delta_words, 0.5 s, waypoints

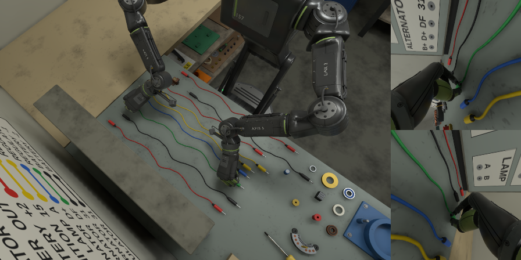R -320 908 488, -52 77 38, -62 -3 -79, 0, tips 15 36 124, 16 59 127, 6 44 69, -10 40 60, -21 40 54. L 108 908 150, 49 77 -41, 62 2 78, 0, tips 14 -37 124, 15 -60 126, 6 -44 68, -9 -40 60, -21 -40 54. Base. Camera 922, -4 93 37, 100 5 0

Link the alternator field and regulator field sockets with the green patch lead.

R right 7 up 32 away 4 tipaway 1 tipright 1 open 1t501507498i501489497m500500495r500501497l500501497 L right 2 up 32 away 7 tipaway 1t501491497i502512497m500500495r499499497l500499498 B500500500
